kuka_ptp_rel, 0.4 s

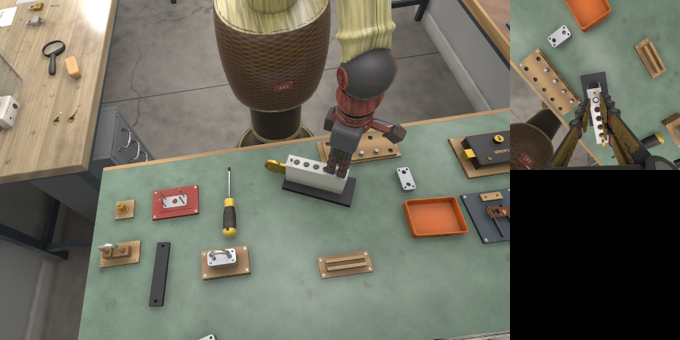R joints -6 23 22 102 0 32 131, 568 60 126, 0 0 -100, 82 -57 0, 19. Torso joints 347. Base. Camera 902 -130 753, -50 0 -87, 15 98 -9

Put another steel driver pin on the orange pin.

PTP_REL {A1 -4.61, A2 -2.06, A3 0.32, A4 1.83, A5 -0.13, A6 0.33, A7 -8.71}
GRIP(23.3)
